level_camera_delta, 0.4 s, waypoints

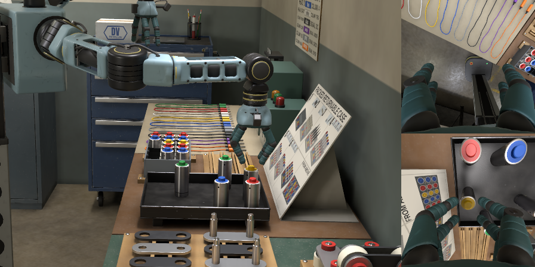R 139 462 1535, 0 100 1, -100 0 -2, 32, tips 19 -24 131, 19 24 131, -19 24 131, -19 -25 131. L -181 266 2235, 0 100 0, 44 0 -90, 112, tips 19 66 131, 19 -66 131, -19 -66 131, -19 66 131. Base. Camera 603, 1 26 97, 100 -3 0

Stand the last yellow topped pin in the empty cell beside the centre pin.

R501526500500500500490t500506500i500496500m500494500r500504500 L500500500500500500500 B500500500
